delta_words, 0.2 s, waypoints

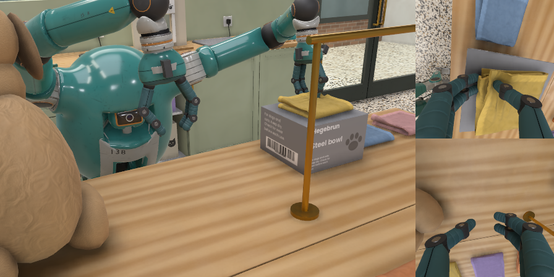R -77 263 722, 12 99 -4, 92 -10 37, 31, tips 0 -25 145, 12 24 146, -12 24 146. L 285 309 1081, 9 99 -14, 54 -17 -82, 23, tips 0 23 146, 12 -18 147, -12 -17 147. Camera 463, -1 38 93, 100 3 0

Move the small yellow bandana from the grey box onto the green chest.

R right 0 open 1t500500500i500500500m500500500 L up 2 tipaway 4 tipleft 2 close 11t500495499i500506499m500507499
